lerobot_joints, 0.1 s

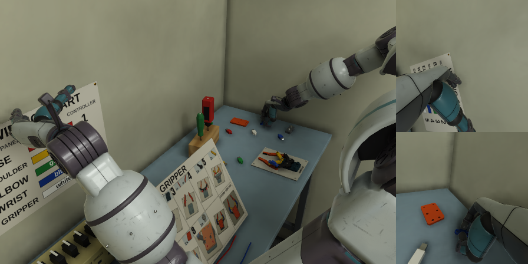R joints 66 78 -100 77 27 -20 115, 594 -755 3, 28 18 -94, 62 -78 3, 1, tips 24 40 133, 27 69 136, 8 56 79. L joints 36 10 10 114 33 -67 98, 781 247 496, 64 -77 9, -72 -55 43, 119, tips 21 14 152, 30 -130 154, 6 -130 154. Torso joints 563. Base. Camera 83 677 868, 45 -72 -52, -85 -53 0
{"right_j1.pos": 66.0, "right_j2.pos": 78.0, "right_j3.pos": -100.5, "right_j4.pos": 77.0, "right_j5.pos": 26.6, "right_j6.pos": -19.6, "right_j7.pos": 114.9, "right_grip.pos": 1, "right_thumb_x.pos": 24.5, "right_thumb_y.pos": 40.5, "right_thumb_z.pos": 133.3, "right_index_x.pos": 27.5, "right_index_y.pos": 68.6, "right_index_z.pos": 135.7, "right_middle_x.pos": 8.5, "right_middle_y.pos": 55.7, "right_middle_z.pos": 78.8, "left_j1.pos": 36.1, "left_j2.pos": 10.0, "left_j3.pos": 9.9, "left_j4.pos": 113.9, "left_j5.pos": 33.2, "left_j6.pos": -67.1, "left_j7.pos": 97.9, "left_grip.pos": 100, "left_thumb_x.pos": 21.4, "left_thumb_y.pos": 13.5, "left_thumb_z.pos": 151.9, "left_index_x.pos": 29.9, "left_index_y.pos": -129.6, "left_index_z.pos": 153.6, "left_middle_x.pos": 5.8, "left_middle_y.pos": -130.1, "left_middle_z.pos": 154.5, "t1.pos": 562.8, "forward.pos": 0.0, "left.pos": 0.0, "turn_left.pos": 0.0}

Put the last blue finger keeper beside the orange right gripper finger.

{"right_j1.pos": 70.3, "right_j2.pos": 79.8, "right_j3.pos": -103.5, "right_j4.pos": 79.8, "right_j5.pos": 27.8, "right_j6.pos": -21.2, "right_j7.pos": 114.1, "right_grip.pos": 0, "right_thumb_x.pos": 24.3, "right_thumb_y.pos": 46.0, "right_thumb_z.pos": 131.1, "right_index_x.pos": 28.2, "right_index_y.pos": 63.4, "right_index_z.pos": 133.3, "right_middle_x.pos": 8.5, "right_middle_y.pos": 56.1, "right_middle_z.pos": 78.4, "left_j1.pos": 36.3, "left_j2.pos": 10.1, "left_j3.pos": 9.9, "left_j4.pos": 114.1, "left_j5.pos": 33.2, "left_j6.pos": -67.3, "left_j7.pos": 98.0, "left_grip.pos": 100, "left_thumb_x.pos": 21.3, "left_thumb_y.pos": 13.5, "left_thumb_z.pos": 151.9, "left_index_x.pos": 29.9, "left_index_y.pos": -129.5, "left_index_z.pos": 153.6, "left_middle_x.pos": 5.8, "left_middle_y.pos": -130.1, "left_middle_z.pos": 154.5, "t1.pos": 561.7, "forward.pos": -0.1, "left.pos": -0.1, "turn_left.pos": 0.0}
